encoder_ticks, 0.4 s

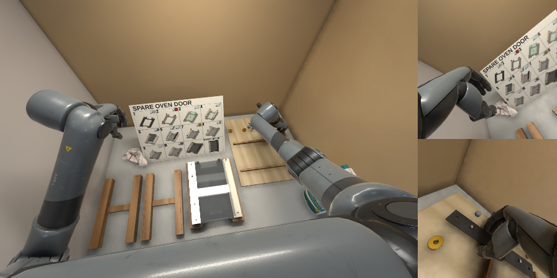R joints 35 24 -27 39 1 -73 105, 614 -452 7, -1 0 -100, 6 -100 0, 43, tips 17 17 124, 26 76 124, 6 76 124, -13 40 67. L joints 7 31 -10 135 20 -97 29, 499 242 294, 0 0 -100, -100 1 0, 35, tips 17 -21 123, 26 -72 125, 6 -73 125, -13 -40 66. Torso joints 807. Base. Camera 122 -10 720, 57 -8 -82, -14 -99 0
2443,2325,1737,2491,2064,1214,3244,43,17,17,124,26,76,124,6,76,124,-13,40,67,2133,2396,1937,3580,2271,940,2379,35,17,-21,123,26,-72,125,6,-73,125,-13,-40,66,807,0,0,2048

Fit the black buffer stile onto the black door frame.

2445,2323,1735,2482,2063,1221,3248,37,17,21,124,26,73,124,6,73,124,-13,40,67,2133,2396,1937,3580,2272,940,2379,35,17,-21,123,26,-73,124,6,-73,124,-13,-40,66,807,0,0,2048
